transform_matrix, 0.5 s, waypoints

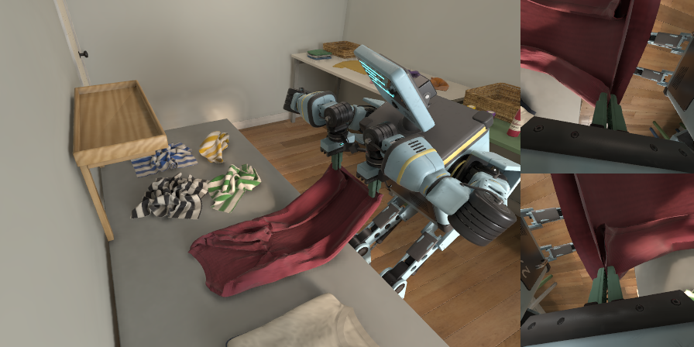R 365 -87 1003, -15 -1 -99, 99 0 -15, 4. L 361 102 1009, -15 0 -99, -99 0 15, 4. Base. Camera 1019 666 1611, -35 -75 -56, -91 42 0
right matrix: -0.006 0.989 -0.146 0.365 1.000 0.005 -0.013 -0.087 -0.012 -0.146 -0.989 1.003; gripper: 0.004
left matrix: -0.001 -0.989 -0.148 0.361 -1.000 0.001 0.001 0.102 -0.001 0.148 -0.989 1.009; gripper: 0.004
base: 0.000 0.000 0.000

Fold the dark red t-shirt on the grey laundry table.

right matrix: -0.007 0.989 -0.147 0.365 1.000 0.005 -0.014 -0.087 -0.013 -0.147 -0.989 1.003; gripper: 0.006
left matrix: -0.001 -0.989 -0.148 0.361 -1.000 0.001 0.002 0.102 -0.001 0.148 -0.989 1.009; gripper: 0.006
base: 0.058 0.000 0.000
